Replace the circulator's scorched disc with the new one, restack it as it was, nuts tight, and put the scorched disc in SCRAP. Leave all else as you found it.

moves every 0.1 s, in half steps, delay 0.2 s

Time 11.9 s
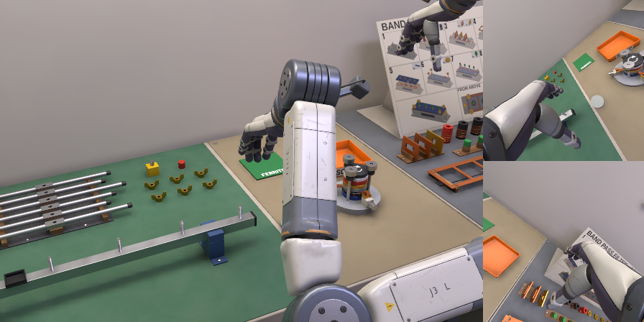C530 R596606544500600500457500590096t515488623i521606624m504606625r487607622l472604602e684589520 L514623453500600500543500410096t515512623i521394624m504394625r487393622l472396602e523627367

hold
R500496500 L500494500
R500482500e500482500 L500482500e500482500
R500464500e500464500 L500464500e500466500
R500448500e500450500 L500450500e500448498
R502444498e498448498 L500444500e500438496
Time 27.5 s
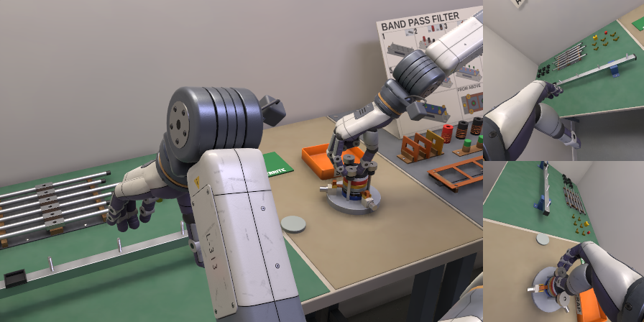C530 R552643486500600500400500509016t515531624i523562625m506562625r490542556l478542551e646565519 L476606385500600500572500430096t515512623i521394624m504394625r487393622l472396602e514610307

R500498500500596498500t501497499i500504499m500504499
R498498498500606500500
R498500500502614500500i500501500e398482453
R500502500502616500500t500499500m500501500r500500503l501498504
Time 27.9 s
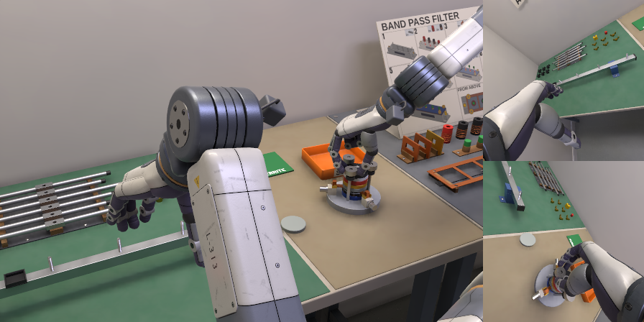C530 R553642486501600500415501553023t515528624i524566625m506566625r490542556l478542551e638563516 L476606385500600500572500430096t515512623i521394624m504394625r487393622l472396602e514610308

R500500500500616498500t500499501i500501501m500501501r500499503l500499503
R500502498500616498500r500498507l501498506e414508452
R500502498500614498500t500499501i500501500
R502502500500614498500r500500504l500500503
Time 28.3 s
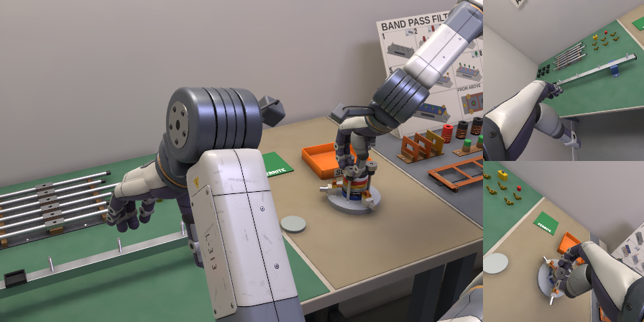C530 R552642486499600500478500598026t515526624i524567625m506568625r490542558l478540553e619561508 L476606385500600500572500430096t515512623i521394624m504394625r487393622l472396602e514610308

R502502500500614498500r500500503l500500502
R500500500500614500500l500500502
R500500500500614500500r500500502l501499502e469530484
R500500500500614500500r500500502
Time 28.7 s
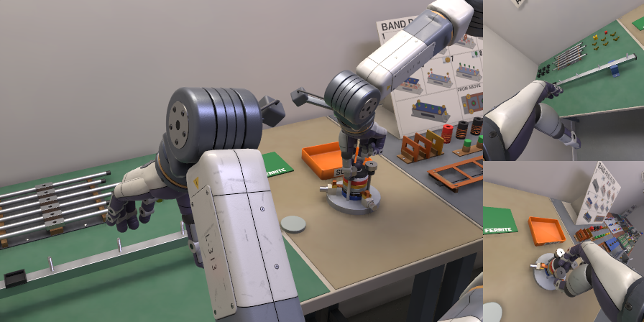C530 R552642486500600500554500584028t515525624i524568625m506568625r490541563l478540557e606565500 L476606384500600500572500430096t515512623i521394624m504394625r487393622l472396602e514610308

R500500500500614500500
R500500500500614500500
R500502502498612500500e515520523
R502502502500614500500
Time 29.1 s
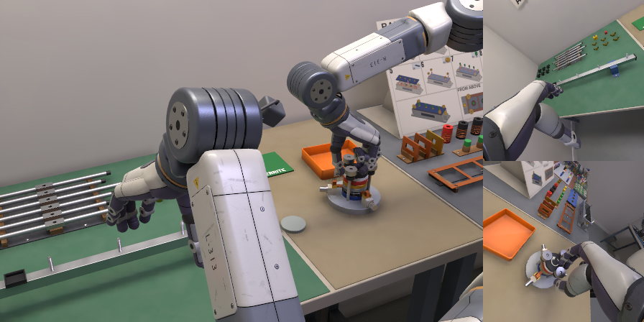C530 R552642486500600500598500519028t515525624i524568625m506568625r490541566l479539559e602572499 L476606385500600500572500430096t515512623i521394624m504394625r487393622l472396602e514610307

R502500500500614500500
R502500500500614500500
R500500500500612502500
R500500502500614502500e580484546
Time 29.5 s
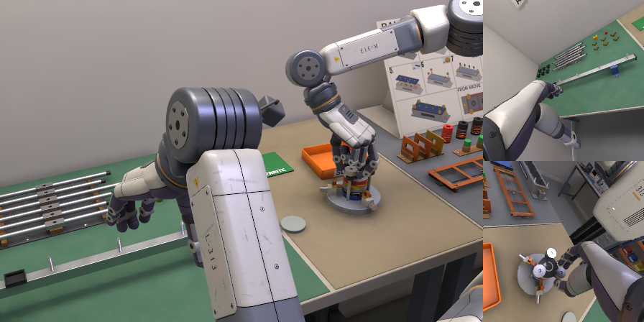C530 R552642486500600500582500443028t515525624i524568625m506568625r490541566l479539559e606575505 L476606385500600500572500430096t515512623i521394624m504394625r487393622l472396602e514610308

R502498500500614502500
R502498500500614502500
R502500498500614502500
R500502500500610502500
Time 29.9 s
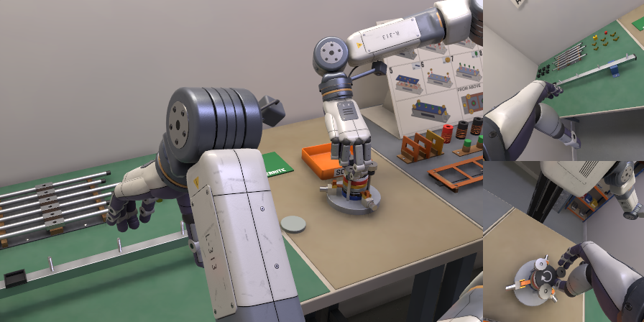C530 R552643486500600501517501402028t515525624i524568625m506568625r490541566l479539559e621573514 L476606385500600500572500430096t515512623i521394624m504394625r487393622l472396602e514610308

R500502498500596502500e564444499
R502500498500578502500
R502500498500546502500e526470493
hold
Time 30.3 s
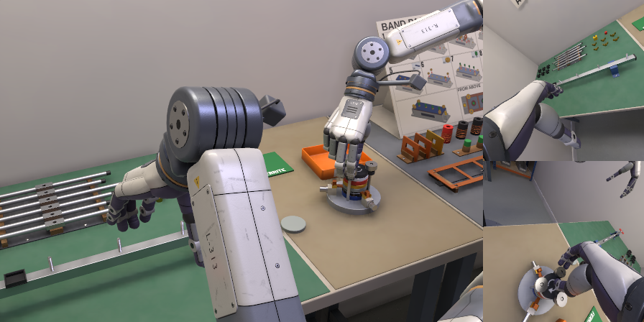C530 R552643486500600500445501416028t515525624i524568625m506568625r490541566l479539559e637564517 L476606385500600500572500430096t515512623i521394624m504394625r487393622l472396602e514610308

hold
hold
hold
Rt500506500i500496500m500495500
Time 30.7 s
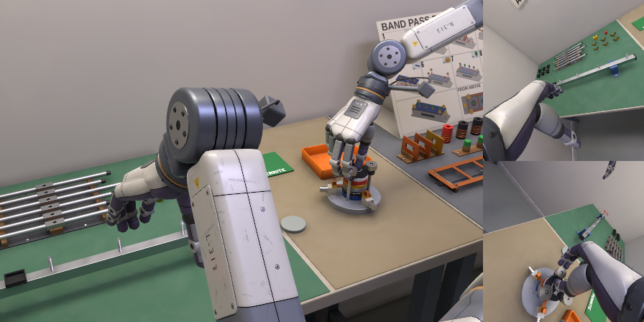C530 R552643486500600500429500429028t515525624i524568625m506568625r490541566l479539559e641561516 L476606385500600500572500430096t515512623i521394624m504394625r487393622l472396602e514610307

R500500500500498500500
R500500500500496500500i500496500m500494500
Rt500500499i500496500m500494500
R500500500500498500500i500496500m500499499
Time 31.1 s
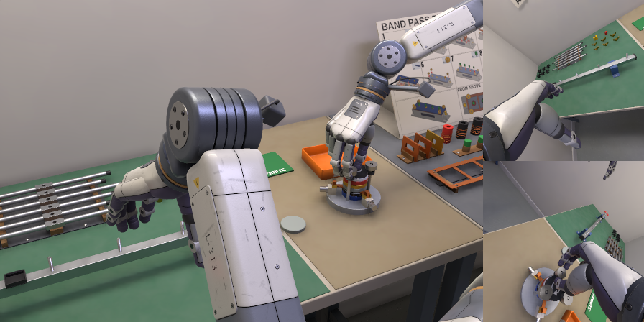C530 R552643486500600500430500429022t515528625i524565625m506565626r490541566l479539559e641561516 L476606384500600500572500430096t515512623i521394624m504394625r487393622l472396602e514610307

R500500500500496500500i500496500m500500499
R500500502500486500500i500495500
R500500502500474500500t500505499i500499499m500495499r500500499
R500500502500450500500t501510498i499497498m500493498r500500497l500501498
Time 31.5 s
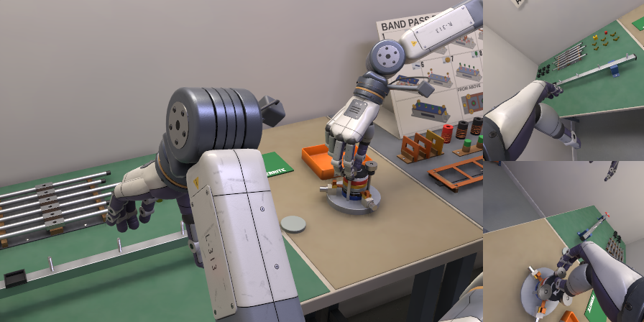C530 R552643486500600500432500427020t515528624i524562625m506563626r490541566l479539559e640561516 L476606384500600500572500430096t515512623i521394624m504394625r487393622l472396602e514610307

R500502500500428500500t500509498l501500497
R500502500500406498500t500509498i499495499r500500497
R500500500500394498500i499495499r500500497l501501498
R500500500500388500500t499510498m499494498l501501498
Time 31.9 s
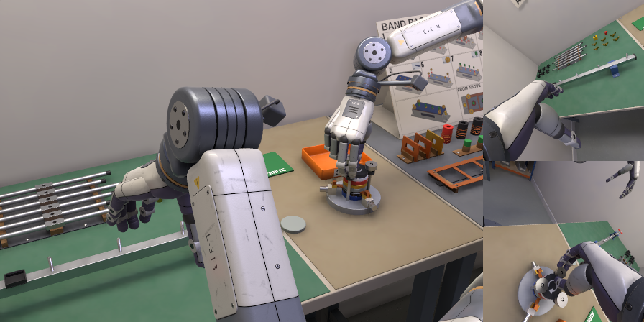C530 R552643486499600500458500409017t516529624i524562625m507562625r490541564l479539558e636568518 L476606385500600500572500430096t515512623i521394624m504394625r487393622l472396602e514610307

R500502500500386500500t499511497i499494498m499493497r500500497l500500498
R500502500500386500500t500513497i499493498m499492497l500500498e408510451
R500500500502386498500r500501497l500500498
R498500500502386500500t499513496i499494498l500501498
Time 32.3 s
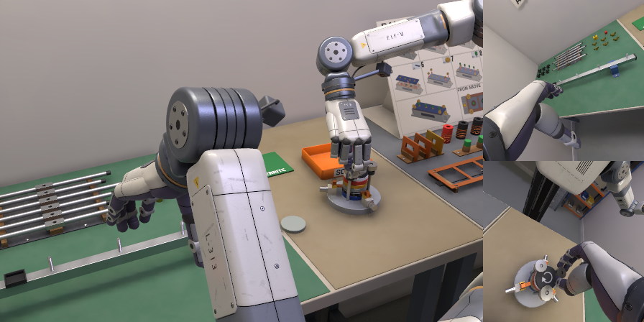C530 R552643486499600500532500405017t516530624i524561625m506562625r490541561l479540555e619576513 L476606385500600500572500430096t515512623i521394624m504394625r487393622l472396602e514610307

R498500500502386500500r500501497l500501498
R500500500502388500500
R500500498502386500500
R500500498502386500500r500501499l500501499
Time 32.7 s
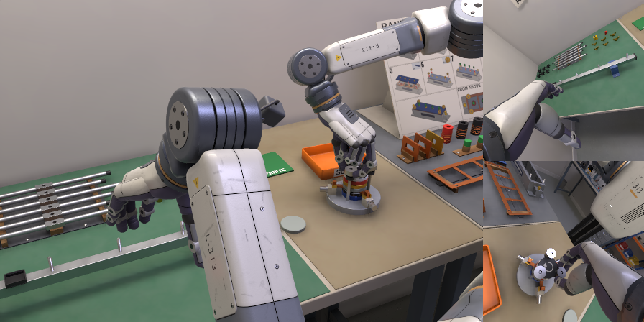C530 R552643486499600499590500456016t516530624i524561625m506562625r490541558l478541553e605576504 L476606385500600500572500430096t515512623i521394624m504394625r487393622l472396602e514610308

R500500498502384500500e495468484
R500500498502384500500
R500500498502384500500
R500500500502386500500
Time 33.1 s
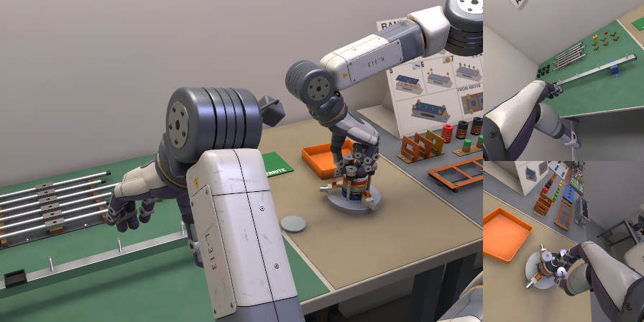C530 R552643486500600499597501522016t516530624i524561625m506561625r490542557l478541551e602572500 L476606385500600500572500430096t515512623i521394624m504394625r487393622l472396602e514610308

R500500500500386500500
R502500500500386502500e553464525
R502500500500386502500t498512496r499501499
R502500500500388500500
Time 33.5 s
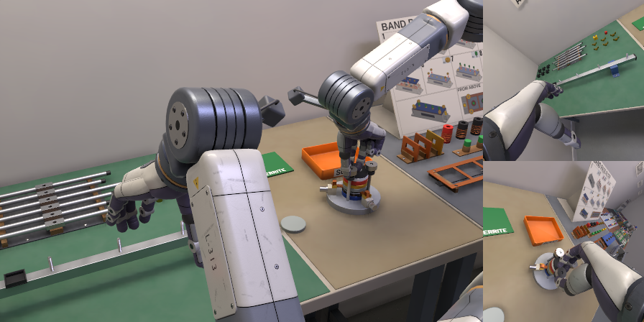C530 R552643486501600499543500590016t516530624i524561625m506562625r490542556l478542551e607566502 L476606385500600500572500430096t515512623i521394624m504394625r487393622l472396602e514610308

R502500500500386500500
R502500500500386500500
R502500500500386502500e600508547
R502500500500386502500
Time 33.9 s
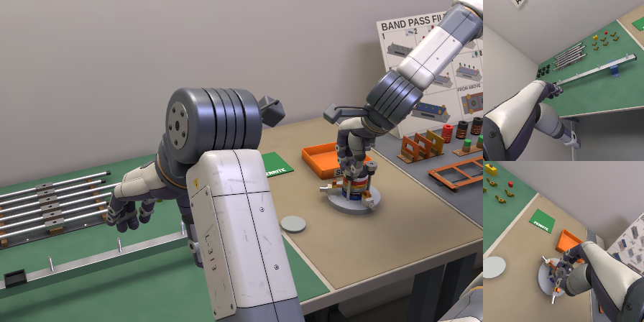C530 R552643486501600500467500594017t515529624i524561625m506561625r489543556l478542551e621562509 L476606384500600500572500430096t515512623i521394624m504394625r487393622l472396602e514610308

R502500500498390500500
R502500500498402500500
R502500502498422502500e551510515
R502500502498454502500
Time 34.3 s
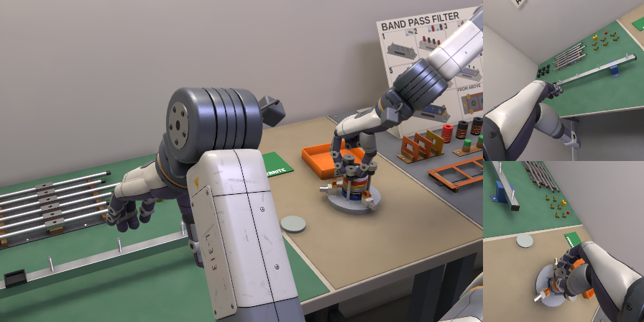C530 R552643486501600501410501543016t515530624i524561625m506562625r489543556l478542551e640565518 L476606385500600500572500430096t515512623i521394624m504394625r487393622l472396602e514610308

R500500502498482502500
R500500502
Rt498510498i499496499m501494498
Rt498509498
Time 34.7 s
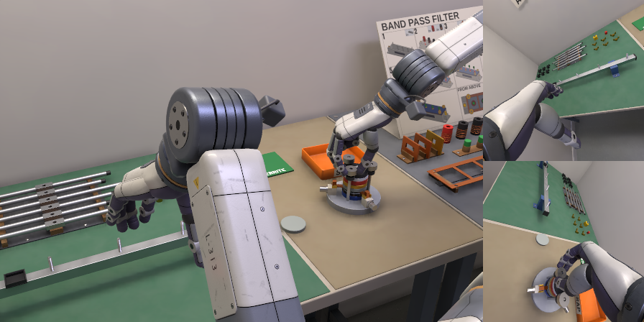C530 R552643486500600501400500507016t515530624i524561625m506561625r489543556l478542551e647566520 L476606384500600500572500430096t515512623i521394624m504394625r487393622l472396602e514610308

R500500502500506500500t499504499i500498499m500497499
R500500502500518500500t500500499i500499500m499500500
R500498500500538498500t500498500i500502500m499502500
R500498500500562498500t500496500i500504500m499504500
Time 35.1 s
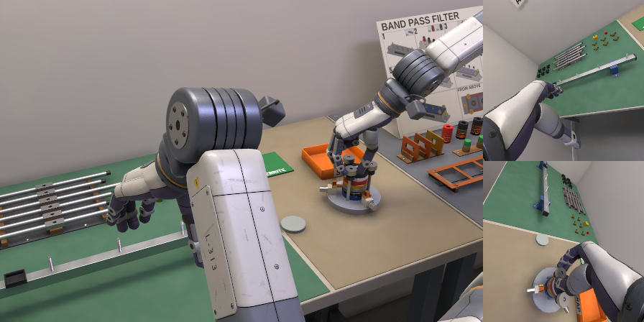C530 R552642486500600500400500509017t515529624i524561625m507562626r489543556l478542551e647566520 L476606385500600500572500430096t515512623i521394624m504394625r487393622l472396602e514610308

R500498500500584500500i500504500
R500500498500600500500t500499500e419478468
R500500498500610500500
R498498500502614500500i500502500m501503500r500498504l501498503
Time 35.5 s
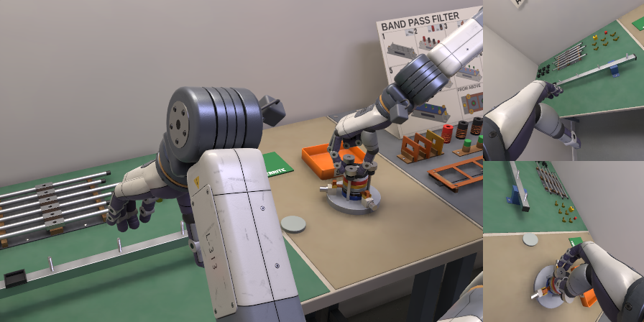C530 R552642486501600500411501546024t515526624i524565625m505565626r489543556l478542551e640565518 L476606385500600500572500430096t515512623i521394624m504394625r487393622l472396602e514610308

R498500500502614500500i500503500r500499504l500499503
R500500498500614498500t500499500r500498507l501498506e410500450
R500502498498616498500r500500504l500499503
R500500498500616498500
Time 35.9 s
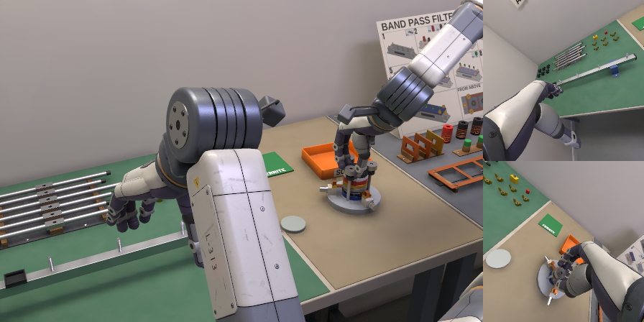C530 R552642486500600500469500595026t515526624i524567625m506568626r490541559l478540553e621562509 L476606385500600500572500430096t515512623i521394624m504394625r487393622l472396602e514610307

R500500498500614498500r500500502l500500502
R500500500500614500500
R500502500500614500500r500500502e465530482
R500502500500614500500r500500502l501500502
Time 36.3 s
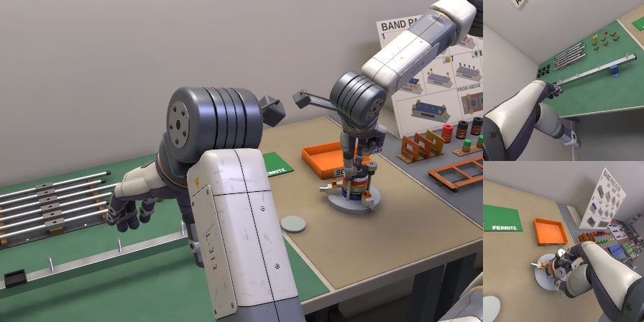C530 R552642486500600500546500589028t515525624i524568625m506569626r490541563l478539557e607566501 L476606384500600500572500430096t515512623i521394624m504394625r487393622l472396602e514610307

R500500500500612500500
R500500500500612500500
R500500502500614500500r500499501
R500502502500612500500e521518525
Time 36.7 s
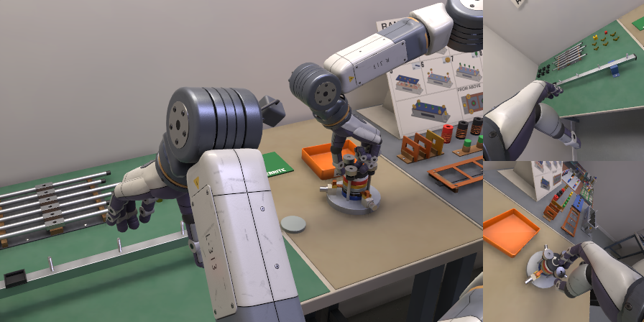C530 R552642486500600500596500529028t515525624i524568625m506569626r490541565l478539559e602572499 L476606385500600500572500430096t515512623i521394624m504394625r487393622l472396602e514610308

R502500502500612500500
R502500500500614502500
R502500500500614502500e564496547
R502500500500614500500
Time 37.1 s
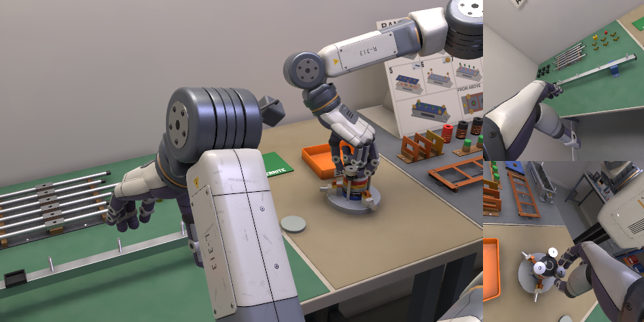C530 R552642486500600500588500452028t515525624i524568625m506569626r490540566l479539560e605576504 L476606385500600500572500430096t515512623i521394624m504394625r487393622l472396602e514610308

R500500500498614500500
R500500500500614502500
R502500500500614502500e597464533
R502500500500614502500
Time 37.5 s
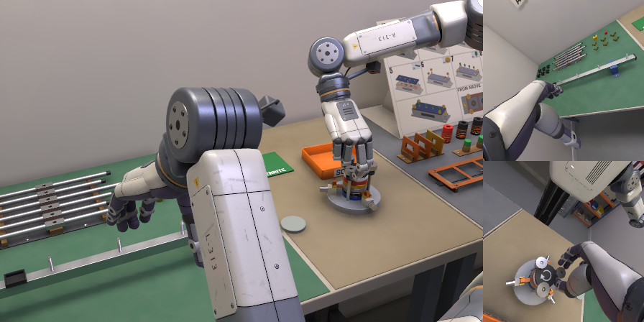C530 R552642486500600500527500404028t515525624i524568625m506569626r490540566l479539560e619575513 L476606385500600500572500430096t515512623i521394624m504394625r487393622l472396602e514610308

R502500498500604502500
R500502498500588502500
R500500498500562502500
R500500500500530502500
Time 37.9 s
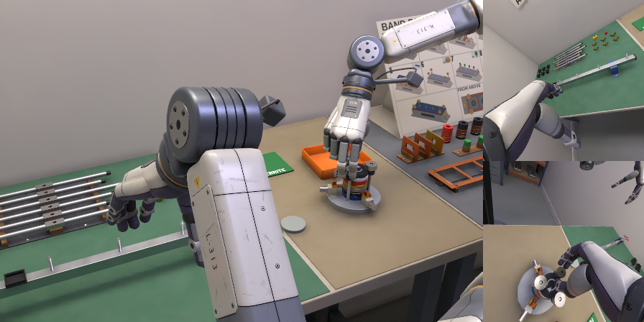C530 R552642486501600500452500412028t515525624i524568625m506569626r490540566l479539560e636567518 L476606385500600500572500430096t515512623i521394624m504394625r487393622l472396602e514610308

hold
hold
hold
R502502498t500503500i500496500m500494499
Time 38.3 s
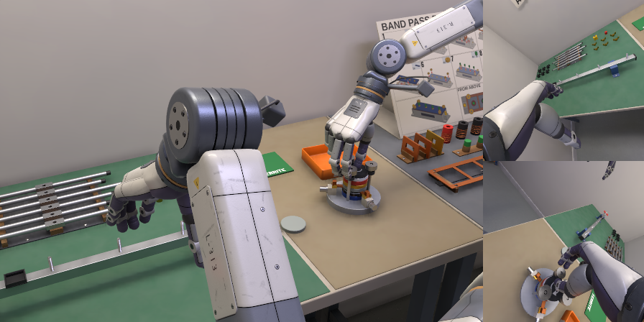C530 R552642486500600500429500429028t515525624i524568625m506569626r490540566l479539560e641561516 L476606384500600500572500430096t515512623i521394624m504394625r487393622l472396602e514610308

R502502498500498500500
R502502500500496500500i500496500
Rt500503501i500495500m500495500
hold
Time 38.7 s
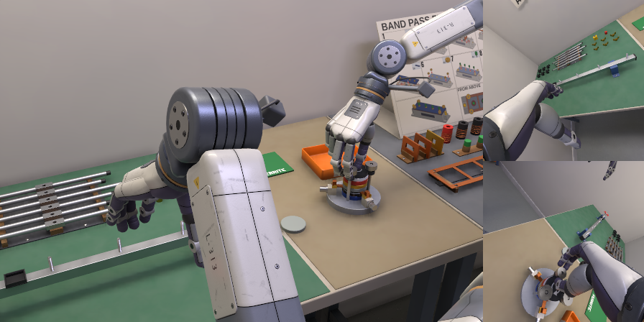C530 R552643486500600500430500428022t515527624i524565625m506564625r490540566l479539560e641561516 L476606385500600500572500430096t515512623i521394624m504394625r487393622l472396602e514610308

R500500500500496500500t500498500i500495500m500501500
R500500500500486500500t500502500i500499500m500499500
R500502502500474500500t501508498i499498499m500496498r500500499l500500499
R500502502500450500500t501513497i499495498m500493498r500500497l500500497
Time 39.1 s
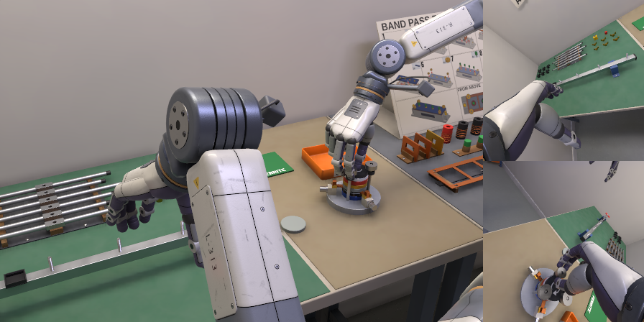C530 R552643486500600500432500426020t515527625i524562626m506563626r490540566l479539560e641562517 L476606384500600500572500430096t515512623i521394624m504394625r487393622l472396602e514610308

R500500500502426500500t500511497m500494498l501500497
R500500500500406498500t500509498r500500497
R500500500500394498500i499494498r500500497l501501498
R500500500500388500500l501500498
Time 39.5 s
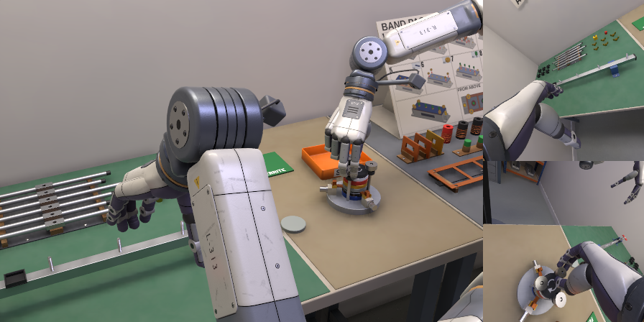C530 R553643486499600500458500409018t516530624i524562625m506562625r490540564l478539557e636569518 L476606385500600500572500430096t515512623i521394624m504394625r487393622l472396602e514610308

R502500500500388500500t500511497i498493498r500500497l500500498e412520462
R502500500500386500500t500513496m499494497r500500497l500500498
R500500500502386498500t500514496l500500498
R500500500502386498500i499493498r500501497l500501498
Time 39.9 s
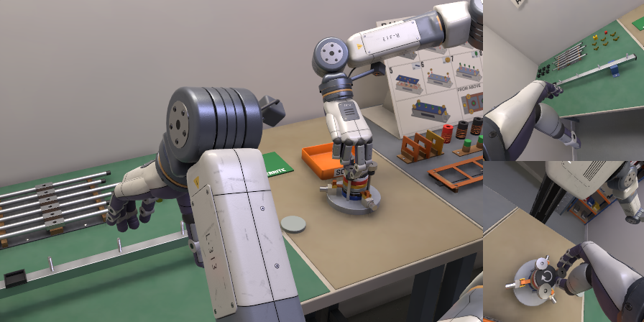C530 R553643486499600500541500409017t516529624i524562625m506562625r490540561l479540555e619576513 L476606385500600500572500430096t515512623i521394624m504394625r487393622l472396602e514610308

R500500500502386498500t499513496l500501498e444492453
R500500500500386500500
R502500498500386500500
R502500498502386500500r500501499l500501499
